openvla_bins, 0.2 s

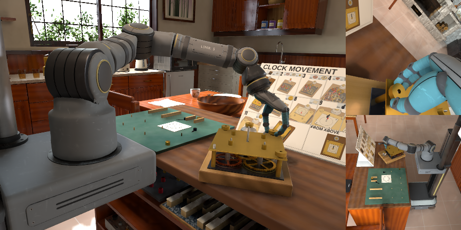R 283 44 715, -1 96 26, 63 21 -75, 16, tips 9 23 104, 19 52 105, 6 52 106. Base. Camera 323, 1 -97 -26

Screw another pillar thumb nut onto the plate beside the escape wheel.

128 128 128 127 179 141 3 129 128 127 128 128 128 128 128 128 128 128 128
